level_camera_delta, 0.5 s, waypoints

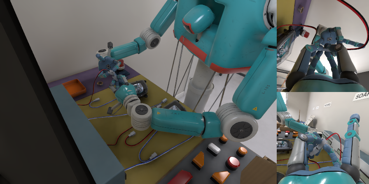R -98 346 548, 31 -17 -94, -80 49 -35, 10, tips 0 -13 112, 84 0 118, 0 10 109, -76 0 121. L -74 389 550, -45 -3 89, -86 -24 -44, 10, tips 0 14 123, 9 0 121, 0 -9 121, -16 0 123. Base. Camera 1403, 2 63 78, 100 -3 0

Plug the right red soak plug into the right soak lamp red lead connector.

R503508496497502499490t500507494i501500500m500493495r500500500 L500500499500500500490t500491496i492500496m500508496r514500493 B500500501
